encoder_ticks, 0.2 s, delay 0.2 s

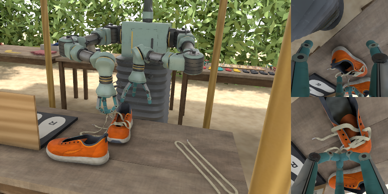R joints 83 20 -94 88 118 -102 66, 511 -72 106, -6 -1 -100, 83 56 -5, 0, tips 0 -7 134, 6 4 134, -5 3 135. L joints 78 18 -91 131 110 -113 50, 329 18 127, 6 -5 -100, 16 99 -4, 142, tips 0 82 147, 71 -41 147, -71 -41 147. Torso joints 392. Base. Camera 1478 313 535, -93 -19 -32, -22 97 5
2989,2277,976,3049,3387,884,2801,0,0,-7,134,6,4,134,-5,3,135,2935,2248,1007,3534,3301,766,2621,142,0,82,147,71,-41,147,-71,-41,147,392,0,0,2048

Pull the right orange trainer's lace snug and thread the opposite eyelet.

2984,2238,971,3026,3392,847,2709,0,0,0,130,-2,-1,128,3,-1,128,2935,2248,1007,3534,3301,766,2621,142,0,82,146,71,-41,147,-71,-41,147,392,0,0,2048
